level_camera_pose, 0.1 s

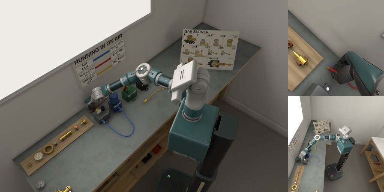R -395 1211 894, 3 100 -9, -84 7 54, 1, tips 15 34 123, 16 57 124, 7 44 65, -10 42 59, -22 41 53. Base. Camera 1227, -2 77 64, 100 3 0
R401803473503600491416507554001t500500500i500500500m500500500r500500500l500500500 B500500500

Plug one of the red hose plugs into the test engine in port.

R399803471502599488415508552000t501503499i500496498
